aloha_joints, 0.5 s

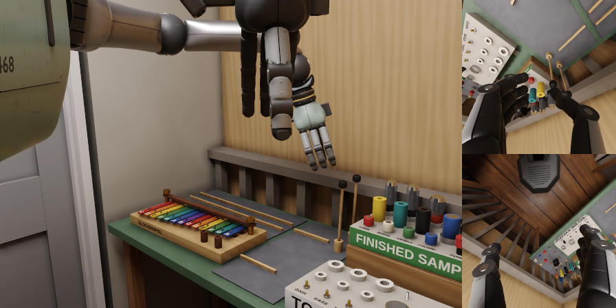R joints 132 18 -104 117 -71 35 100, 409 -33 467, 0 0 -100, 0 100 0, 126, tips 0 -75 145, 23 74 147, 0 74 147, -23 74 147. L joints 78 70 -80 78 -70 -3 -4, 595 521 267, 30 -6 -95, 19 98 0, 36, tips 0 27 145, 23 -26 147, 0 -26 146, -23 -26 147. Torso joints 912. Base. Camera 359 -489 531, 1 97 -24, 100 -1 -3
[1.362, 1.220, -1.394, 1.369, -1.224, -0.045, -0.067, 0.28, 0.000, 0.027, 0.145, 0.023, -0.026, 0.147, 0.000, -0.026, 0.146, -0.023, -0.026, 0.147, 2.302, 0.321, -1.823, 2.044, -1.231, 0.607, 1.740, 1.00, 0.000, -0.075, 0.145, 0.023, 0.074, 0.147, 0.000, 0.074, 0.147, -0.023, 0.074, 0.147, 0.912, 0.000, 0.000, 0.000]

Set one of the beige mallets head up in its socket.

[1.349, 1.043, -1.410, 1.005, -1.137, 0.003, -0.252, 0.28, 0.000, 0.028, 0.145, 0.023, -0.025, 0.147, 0.000, -0.026, 0.146, -0.023, -0.025, 0.147, 2.302, 0.322, -1.821, 2.049, -1.231, 0.607, 1.746, 1.00, 0.000, -0.075, 0.145, 0.023, 0.074, 0.147, 0.000, 0.074, 0.147, -0.023, 0.074, 0.147, 0.913, 0.000, 0.000, 0.000]
